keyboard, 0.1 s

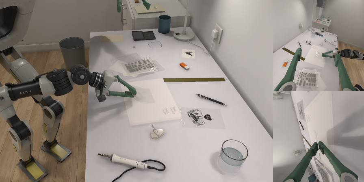R -16 671 813, 83 52 18, -51 85 -12, 1. L -10 381 1068, 31 41 -86, -93 -4 -36, 124. Camera 708, 0 63 78, 100 0 0

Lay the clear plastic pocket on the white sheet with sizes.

R> a3 f4 s1 j1 x1
